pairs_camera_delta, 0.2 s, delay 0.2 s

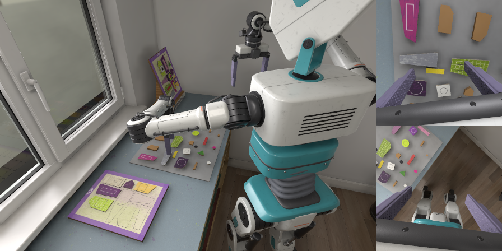R 275 -203 1008, 4 81 59, 98 -15 14, 128. L -94 101 1165, 4 81 58, 7 -58 81, 117. Base. Camera 1590, -4 -81 -59

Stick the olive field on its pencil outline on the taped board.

R: position x=+0 y=+0 z=+0 rotation rx=-0.1 ry=+0.0 rz=+0.0 | L: position x=+12 y=-34 z=+66 rotation rx=+0.9 ry=+8.3 rz=+6.1 | base forward=+0 left=+0 turn_left=+0.0
